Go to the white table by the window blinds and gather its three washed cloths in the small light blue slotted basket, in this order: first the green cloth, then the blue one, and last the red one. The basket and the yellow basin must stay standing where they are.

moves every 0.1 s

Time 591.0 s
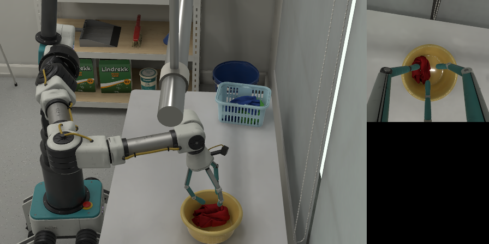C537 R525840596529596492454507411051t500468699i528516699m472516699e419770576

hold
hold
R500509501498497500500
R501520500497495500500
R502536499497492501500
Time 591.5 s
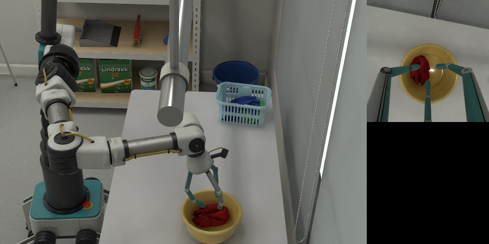C537 R525844596529595491457505410051t500468699i528516699m472516699e419770576

R504545498497491501500
R504545498497493501500
R504539499t500503500i498499500m502499500
R503531500t500505500i496498500m504498500
R502525500t500505500i496498500
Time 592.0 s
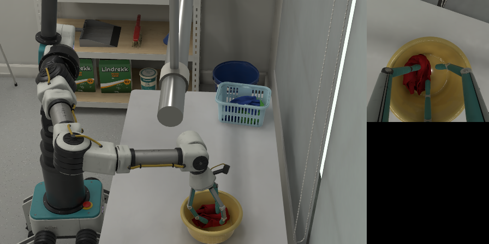C537 R527860595528596491463501407045t500472699i526514699m475514699e423772577

R501517500t500505500i496498500m504498500
R500509501t500505500i496498500m504498500
R499505501t500505500i496498500
Rt500505500i496498500m502498501
R500504500t500505500i496498500m501498501
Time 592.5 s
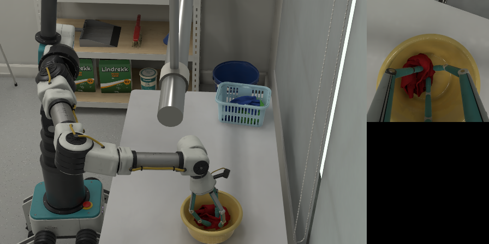C537 R527864595528596490464501407029t500479699i520511699m484511698e424772577

R500504500t500505500i496498500m500498502
R499504500t500505500i496498500m500498502
R499504501t500505500i496498500m500499502
Rt500505500i496498500m499499502
Rt500505500i496498500m499499502
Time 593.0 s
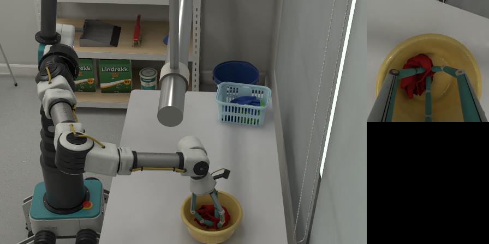C537 R528864595528596491464501407016t500486700i515509700m490508697e424772577

R499503500t500505500i496497500m499499502
Rt500506500i495497500
Rt500506499m499498502
Rt500502499i494497499
Rt500501499i493496499m500498502
R498500500m500498502
R498495500i493496499m500498502
R498487500i497499498m501497501
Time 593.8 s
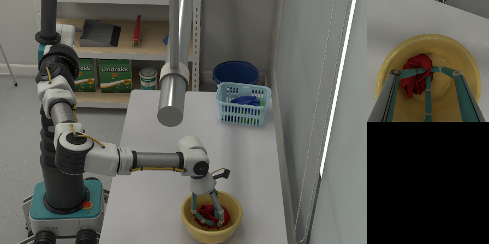C537 R528864595528596491464501407012t500487700i512507701m492507699e424773577

R499477500m502497501
R499463501500500499500t500502499m504497500
R498449502m505496499
R498439503499500498500i499499499m506496499
R498433502498500497500t500501499m506496499
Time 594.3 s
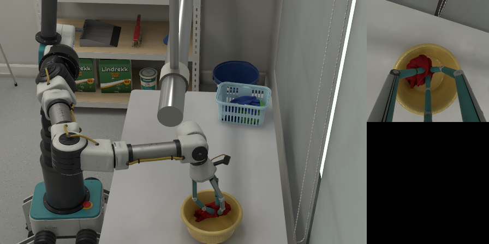C537 R528847595530595490464502407011t500487700i512507700m493505701e421772576

R498431503497500496500m506496499
R498431506496500495500t500501500i499500500m507496499
R499432511496500495500t500501500m507495499
R501433518496501496500t500501500m507495499e507483504
R503437525497501496500t500512496i485492494m515490492e513478507
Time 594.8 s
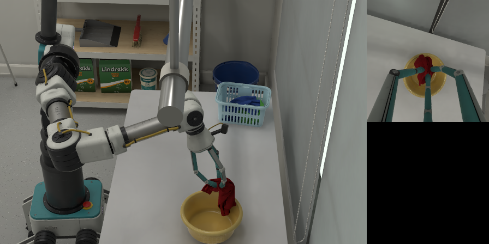C537 R528820598536592486463500407011t500485700i513507700m496503702e420768576

R505441533497501496500t500523491i472484487m528483484
R505450536497500496500t500531486i462479479m538478475
R505460534497500497500i464480481
R504472526498500498500m537478477
R502484516
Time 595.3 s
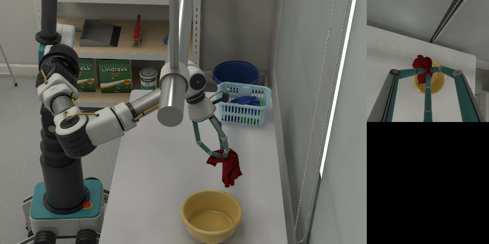C537 R531803609539590482463498407005t500488699i510505699m497502700e427759579

hold
R499497503
hold
hold
hold
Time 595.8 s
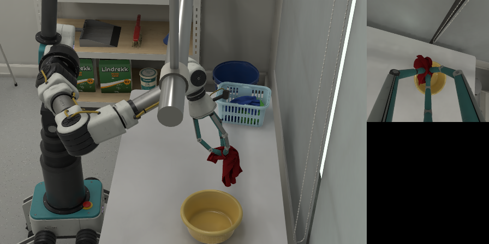C537 R531803610540590482463498407005t500488699i510505699m497502700e428758580

hold
hold
hold
hold
hold
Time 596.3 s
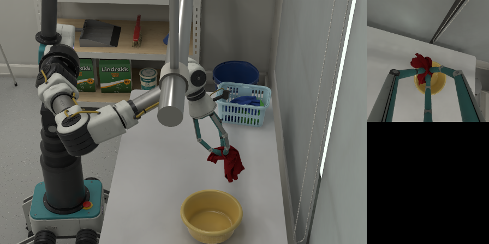C537 R531803610539590482463498407005t500488699i510505699m497502700e428758580

hold
hold
hold
hold
hold
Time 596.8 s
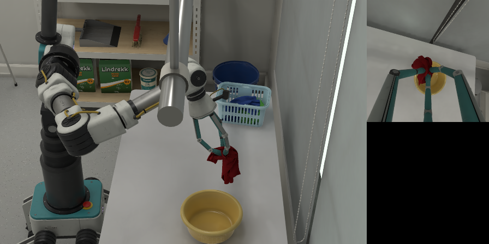C537 R531803610539590482463498407005t500488699i510505699m497502700e428758580

hold
hold
hold
hold
hold
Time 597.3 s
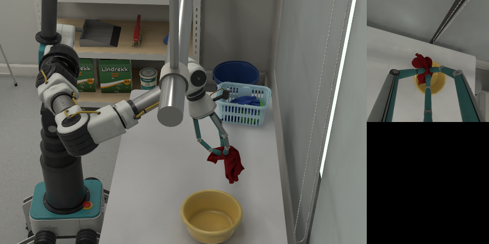C537 R531803610539590482463498407005t500488699i510505699m497502700e428758580

hold
hold
hold
hold
hold
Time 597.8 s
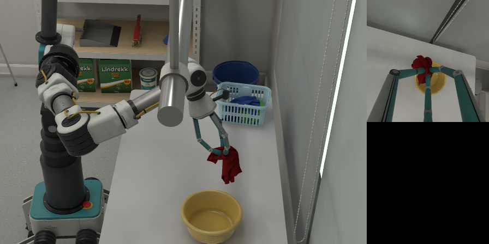C537 R531803610539590482463498407005t500488699i510505699m497502700e428758580

hold
hold
hold
hold
hold
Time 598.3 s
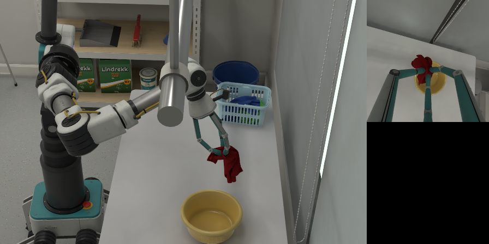C537 R531803610539590482463498407005t500488699i510505699m497502700e428758580

hold
hold
hold
hold
hold
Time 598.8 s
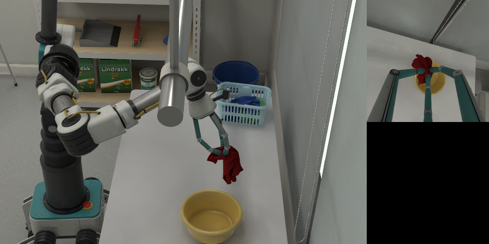C537 R531803610539590482463498407005t500488699i510505699m497502700e428758580

hold
hold
hold
hold
hold
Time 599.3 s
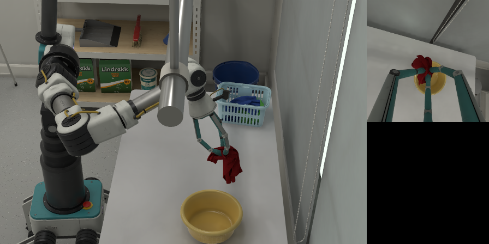C537 R531803610539590482463498407005t500488699i510505699m497502700e428758580

hold
hold
hold
R501497511
R504495523501499500500
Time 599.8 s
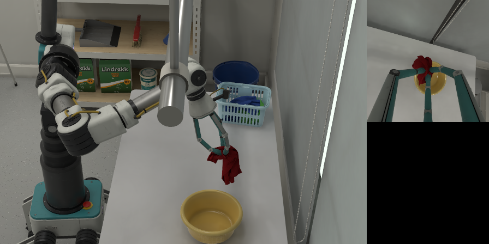C537 R532802612540590482463498407005t500488699i510505699m497502700e428758580

R507492539502498500500
R510490551504498500500
R512488560504498500500
R513487565505498500500e533479523
R514488568505497500500e534478526
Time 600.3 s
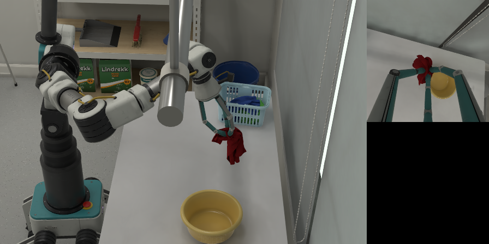C537 R536799630540591487465502406005t500488699i510505699m497502700e439751586

R514488569505497500500e535479529
R514490570505497500500e534481530
R514493570505497500500
R514495570505497500500
R514497570505497500500
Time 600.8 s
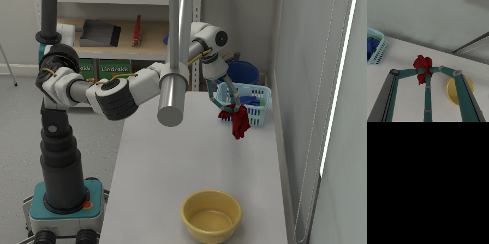C537 R543796658539592494469507405005t500488699i510505699m497502700e454743599

R514497570505497500500
R514498570505497500500e532492539
R514498570506497500500e531493541
R514499570506497500500e530494543
R514499570505497500500
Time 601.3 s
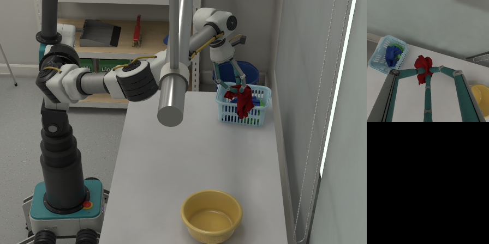C537 R551796689539592503472514405005t500488699i510505699m497502700e468739615

R514499570505497500500
R514499570505497500500
R514499570505497500500
R514499570506497499500
R514499570505498499500
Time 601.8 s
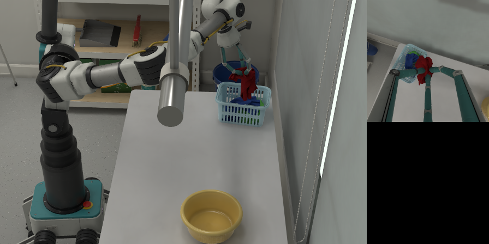C537 R558796717538592510476520405005t500488699i510504699m497502700e479738635

R514503569505498499500
R513508568505498500500e517510551
R511521559504498500500e515514545
R509534547
R505546531502499499500
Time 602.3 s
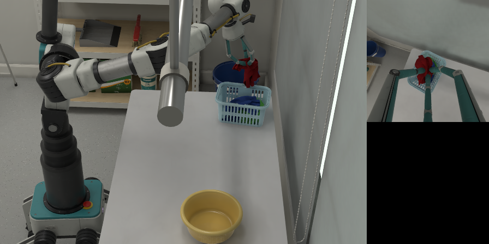C537 R564803741537592515478525406005t500488699i510504699m497502700e487742655

R503553516
R500557506
R499558501
R498559501
R499558501
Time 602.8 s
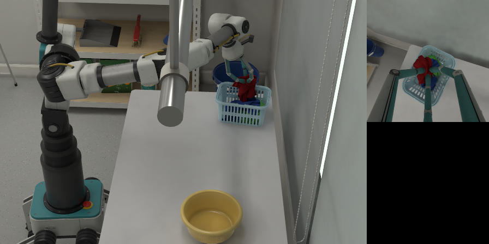C537 R565826743538591516478526406005t500488699i510504699m497502700e490752656

R499558501
R499555501
R498547501
R498537500
R498523501e502511503
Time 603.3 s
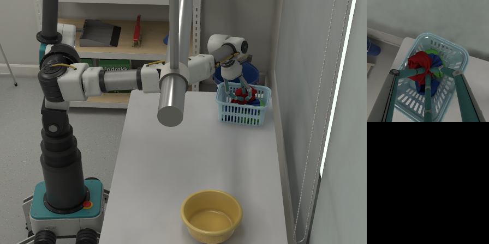C537 R565846743538591516478526406005t500488699i510504699m497502700e492762656

hold
R499503501
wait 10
Rt500528488i466482482m535479478
Rt500516493i479489490m520488487
Rt500495499i502502498m494503497
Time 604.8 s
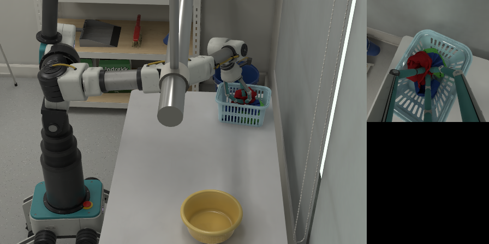C537 R565848743538591516478526406006t500487698i510505698m496503700e492763656

Rt500482501i516510501m478512500
Rt500480501i519512501m475514500
Rt500484501i517511502m479512501
Rt500495500i506504500m493504500
Rt500501500
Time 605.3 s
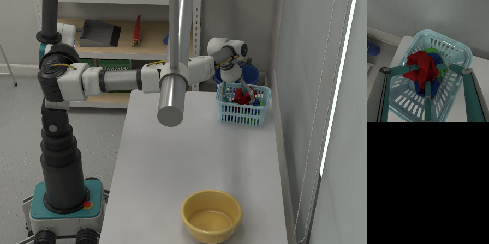C537 R565848743538591516479526406054t500467699i529517699m471517699e492763656

R499498501t500505499i493496499m507496499
Rt500511497i484491496m515491496
Rt500512497i483490495m517490495
R499497501t500505499i493496498m507496498
R499494501t500495502i507504502m493504502
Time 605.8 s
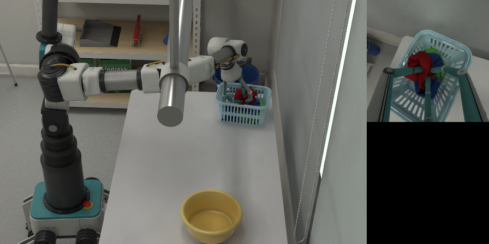C537 R565848743538591516479526406022t500479697i513508695m486508695e492763656

R499486501t500484503i519511504m481511504
R498474501t500493502i510506503m490506503
R498457500500500499500t500493501i509505502m492505502
R497442500501500498500i504502501m497502501
R492433497501500497500t500490500i509505500m492505500
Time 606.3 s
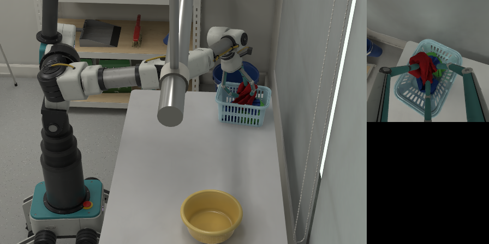C537 R565834743539590517479527406057t500465699i530518700m470517700e491758655

R486430495501500497500t500487500i511506500m488507500
R477432491501500497500t500484500i514508500m485508500
R472437489501500497500t500485500i513508500m486508500
R471447488501500498500i509505500e485472476
R476460490
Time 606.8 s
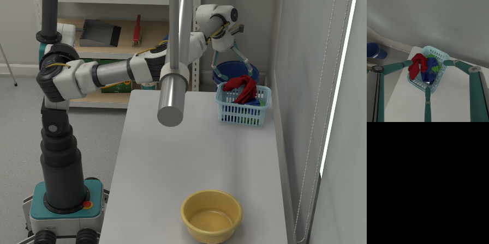C537 R556809739543588519480529407098t500444699i548528700m452528700e486744647

R484475494
R492488497500500500500
R496496500
hold
hold
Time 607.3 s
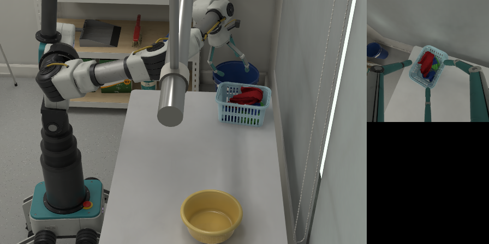C537 R553805738543588519480530407099t500444699i548528700m451528699e484740644

hold
hold
hold
R499499501
hold
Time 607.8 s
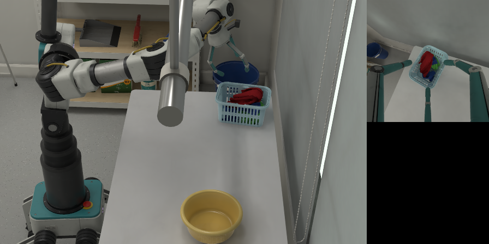C537 R553805738543588519480530407099t500444699i548528700m451528699e484740644

hold
hold
hold
hold
hold
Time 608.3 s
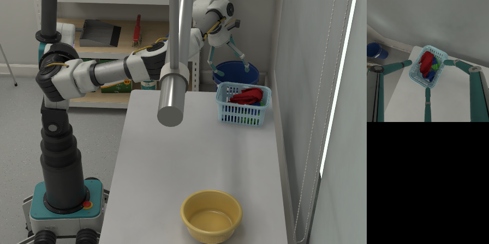C537 R553805738543588519480530407099t500444699i548528700m451528699e484740644

hold
hold
